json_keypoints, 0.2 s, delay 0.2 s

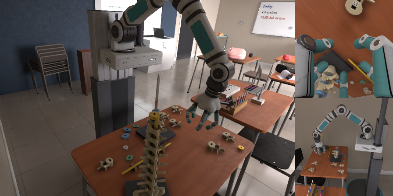R 592 94 143, -18 -3 -98, 3 -100 3, 70, tips 0 -43 147, 41 -13 147, 25 35 147, -25 35 147, -41 -13 147. Base. Camera 978 -493 574, -72 54 -44, 58 81 5
{"arm": {"points": [613.8, 98.5, 260.9, 590.8, 139.2, 141.7, 593.4, 49.7, 144.3], "thumb": [0.0, -42.8, 146.5], "index": [40.6, -13.0, 146.5], "middle": [25.3, 34.8, 146.8], "ring": [-24.9, 34.6, 146.8], "little": [-40.7, -13.1, 146.9]}, "base": [0.0, 0.0, 0.000]}

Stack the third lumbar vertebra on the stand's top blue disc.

{"arm": {"points": [680.9, 165.9, 218.6, 665.0, 206.5, 98.2, 678.9, 117.8, 99.9], "thumb": [0.0, -42.9, 146.5], "index": [40.7, -13.1, 146.5], "middle": [25.7, 35.1, 146.7], "ring": [-25.0, 34.7, 146.8], "little": [-41.2, -13.8, 146.9]}, "base": [-0.2, 0.0, 0.000]}
